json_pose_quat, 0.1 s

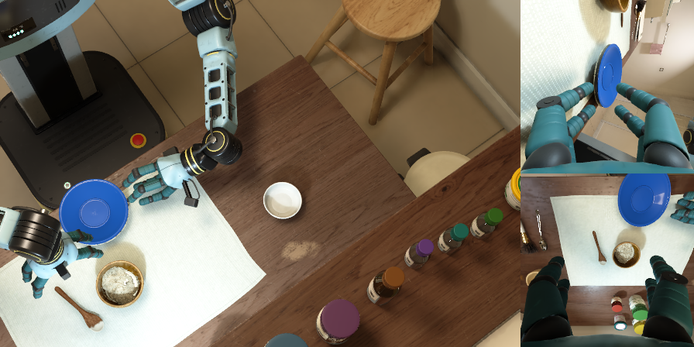R 555 -217 226, 0 0 -100, 0 100 0, 112, tips 19 -66 131, 19 66 131, -19 66 131, -19 -66 131. L 454 -15 57, -23 -88 -42, -11 -41 91, 29, tips 18 20 131, 19 -26 131, -19 -25 131, -19 19 130. Camera 996 -143 1678, -25 22 -94, 58 81 4
{"right": {"position": [0.555, -0.217, 0.226], "rotation": [0.001, 0.000, -1.000, 0.000], "gripper": 0.112, "thumb": [0.019, -0.066, 0.131], "index": [0.019, 0.066, 0.131], "middle": [-0.019, 0.066, 0.131], "ring": [-0.019, -0.066, 0.131]}, "left": {"position": [0.454, -0.015, 0.057], "rotation": [0.534, 0.836, -0.110, -0.067], "gripper": 0.029, "thumb": [0.018, 0.020, 0.131], "index": [0.019, -0.026, 0.131], "middle": [-0.019, -0.025, 0.131], "ring": [-0.019, 0.019, 0.130]}}

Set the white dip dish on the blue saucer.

{"right": {"rotation": [0.001, 0.000, -1.000, 0.001]}, "left": {"position": [0.456, -0.008, 0.078], "rotation": [0.534, 0.836, -0.110, -0.068], "gripper": 0.028, "thumb": [0.018, 0.022, 0.131], "index": [0.019, -0.023, 0.131], "middle": [-0.019, -0.022, 0.132], "ring": [-0.019, 0.021, 0.131]}}
